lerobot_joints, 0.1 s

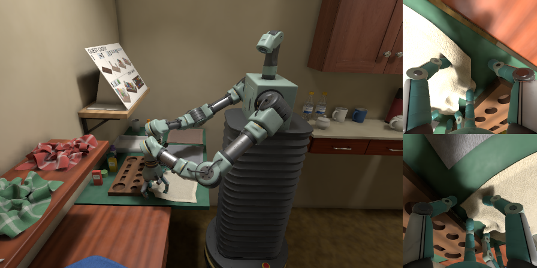R joints 57 -9 -53 51 79 -114 -37, 563 67 825, 0 7 -100, -50 86 6, 55, tips 0 -36 147, 31 18 147, -30 18 147. L joints 45 25 -41 81 92 -129 -41, 546 228 817, 0 0 -100, 50 86 0, 82, tips 0 47 146, 43 -24 146, -44 -25 146. Torso joints 410. Base. Camera 350 1054 1511, -2 -90 -43, -100 0 4
{"right_j1.pos": 56.9, "right_j2.pos": -8.9, "right_j3.pos": -52.6, "right_j4.pos": 51.4, "right_j5.pos": 78.6, "right_j6.pos": -114.2, "right_j7.pos": -36.7, "right_grip.pos": 39, "right_thumb_x.pos": 0.0, "right_thumb_y.pos": -36.0, "right_thumb_z.pos": 146.9, "right_index_x.pos": 30.9, "right_index_y.pos": 17.5, "right_index_z.pos": 147.2, "right_middle_x.pos": -30.5, "right_middle_y.pos": 17.5, "right_middle_z.pos": 147.2, "left_j1.pos": 45.4, "left_j2.pos": 25.4, "left_j3.pos": -41.2, "left_j4.pos": 80.6, "left_j5.pos": 92.3, "left_j6.pos": -129.4, "left_j7.pos": -41.5, "left_grip.pos": 58, "left_thumb_x.pos": 0.0, "left_thumb_y.pos": 46.6, "left_thumb_z.pos": 146.5, "left_index_x.pos": 43.4, "left_index_y.pos": -23.5, "left_index_z.pos": 146.3, "left_middle_x.pos": -43.9, "left_middle_y.pos": -25.3, "left_middle_z.pos": 146.4, "t1.pos": 410.0, "forward.pos": 0.0, "left.pos": 0.0, "turn_left.pos": 0.0}

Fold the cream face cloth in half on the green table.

{"right_j1.pos": 57.4, "right_j2.pos": -8.9, "right_j3.pos": -52.4, "right_j4.pos": 52.2, "right_j5.pos": 79.8, "right_j6.pos": -116.2, "right_j7.pos": -35.1, "right_grip.pos": 49, "right_thumb_x.pos": 0.0, "right_thumb_y.pos": -42.9, "right_thumb_z.pos": 146.9, "right_index_x.pos": 37.1, "right_index_y.pos": 21.6, "right_index_z.pos": 146.8, "right_middle_x.pos": -37.4, "right_middle_y.pos": 21.5, "right_middle_z.pos": 147.2, "left_j1.pos": 46.1, "left_j2.pos": 26.0, "left_j3.pos": -41.7, "left_j4.pos": 81.6, "left_j5.pos": 94.0, "left_j6.pos": -130.7, "left_j7.pos": -39.7, "left_grip.pos": 51, "left_thumb_x.pos": 0.0, "left_thumb_y.pos": 42.7, "left_thumb_z.pos": 146.5, "left_index_x.pos": 38.5, "left_index_y.pos": -21.6, "left_index_z.pos": 146.4, "left_middle_x.pos": -39.9, "left_middle_y.pos": -22.5, "left_middle_z.pos": 146.4, "t1.pos": 409.9, "forward.pos": 0.0, "left.pos": 0.1, "turn_left.pos": 0.0}
